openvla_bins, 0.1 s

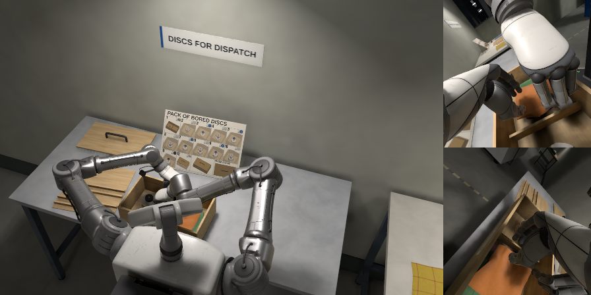R -235 276 1777, 14 67 72, -92 -17 34, 30, tips 15 27 134, 25 73 135, 6 74 135, -12 74 132. L -204 221 1826, 4 83 56, -93 -17 33, 30, tips 15 -28 134, 25 -74 135, 6 -73 135, -11 -74 131. Base. Camera 1539, 2 -73 -68

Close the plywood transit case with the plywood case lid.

132 124 124 128 129 134 74 128 128 128 128 128 128 128 128 128 128 128 128 125 123 127 130 120 125 74 128 128 128 128 128 128 128 128 128 128 128 128 128 128 128
